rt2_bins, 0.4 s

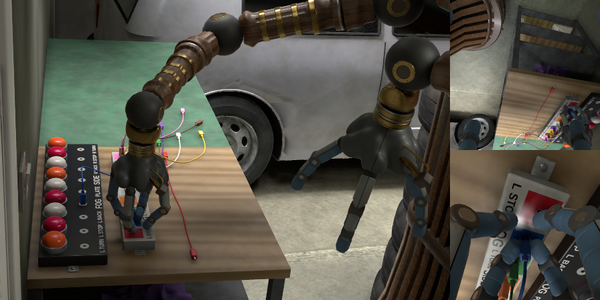R 728 -58 47, 2 -5 -100, 90 -43 4, 29, tips 0 -26 179, 26 0 179, -3 23 177, -23 4 177. L 395 368 322, 5 -20 -98, 53 83 -15, 195, tips 0 110 179, 110 0 179, 0 -110 179, -110 0 179. Base. Camera 892 1336 885, -23 -88 -42, -97 21 10

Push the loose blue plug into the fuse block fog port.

0 128 129 129 128 128 128 234 128 128 128 128 128 128 130 131 130 125 126 130 128 128 128 128 128 128 0 128 128 128 128 128 128 128 128 128 128 128 128 128 128 128
